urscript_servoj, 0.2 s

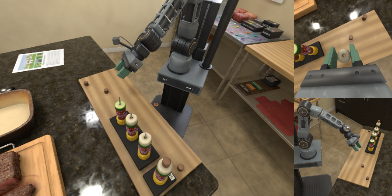R joints 13 2 123 -60 26 -100, 492 -172 159, 51 -50 -70, -70 -71 1, 36. Torso joints 495. Base. Camera 908 151 552, -62 -27 -74, -45 89 5
servoj([0.2247, 0.0406, 2.1454, -1.0437, 0.4536, -1.7419])
rq_move(157)
set_torso([0.495])
set_base([0.000, 0.000, 0.0000])

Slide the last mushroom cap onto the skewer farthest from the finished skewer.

servoj([0.1358, 0.0807, 2.0327, -0.9115, 0.4857, -1.8873])
rq_move(163)
set_base([0.000, 0.000, 0.0002])
